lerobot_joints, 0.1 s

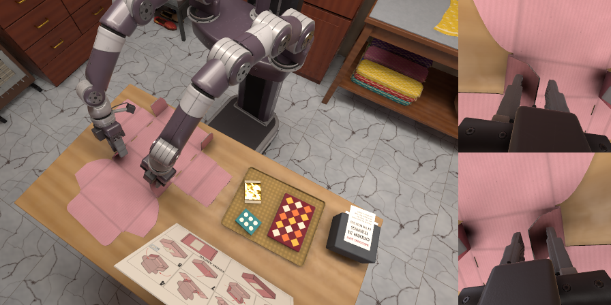R joints -4 59 14 53 23 41 -9, 655 -87 859, 25 28 -93, -1 -96 -29, 35. L joints -5 62 8 55 23 42 -9, 657 84 860, 24 -28 -93, -1 -96 28, 35. Torso joints 676. Base. Camera 724 433 1656, -34 -24 -91, -61 79 1
{"right_j1.pos": -4.3, "right_j2.pos": 58.5, "right_j3.pos": 14.0, "right_j4.pos": 52.7, "right_j5.pos": 23.3, "right_j6.pos": 41.0, "right_j7.pos": -8.8, "right_grip.pos": 37, "left_j1.pos": -4.6, "left_j2.pos": 61.8, "left_j3.pos": 8.1, "left_j4.pos": 54.9, "left_j5.pos": 22.5, "left_j6.pos": 41.7, "left_j7.pos": -8.9, "left_grip.pos": 38, "t1.pos": 675.6, "forward.pos": 0.0, "left.pos": 0.0, "turn_left.pos": 0.0}

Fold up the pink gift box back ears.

{"right_j1.pos": -8.0, "right_j2.pos": 61.3, "right_j3.pos": 12.8, "right_j4.pos": 51.3, "right_j5.pos": 16.0, "right_j6.pos": 39.5, "right_j7.pos": -0.7, "right_grip.pos": 37, "left_j1.pos": -8.2, "left_j2.pos": 64.8, "left_j3.pos": 7.0, "left_j4.pos": 52.8, "left_j5.pos": 15.2, "left_j6.pos": 40.6, "left_j7.pos": -0.9, "left_grip.pos": 37, "t1.pos": 675.5, "forward.pos": -0.1, "left.pos": 0.2, "turn_left.pos": 0.0}
